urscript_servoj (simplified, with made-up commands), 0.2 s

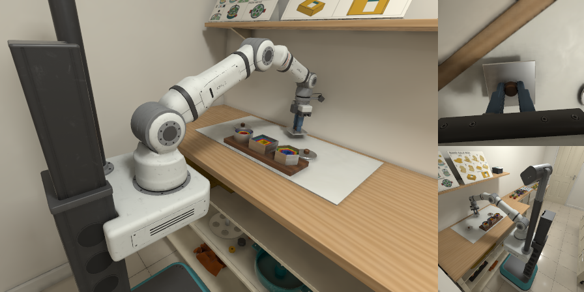R joints -1 59 54 0 67 31, 778 12 53, 0 -1 -100, -49 -87 1, 20. Torso joints 502. Base. Camera -187 -531 433, 59 68 -43, 77 -64 4
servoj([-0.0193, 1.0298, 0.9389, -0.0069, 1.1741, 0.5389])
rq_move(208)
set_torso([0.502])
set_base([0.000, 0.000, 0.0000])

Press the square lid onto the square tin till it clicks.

servoj([-0.0135, 0.9022, 1.0868, 0.0001, 1.1584, 0.4514])
rq_move(255)
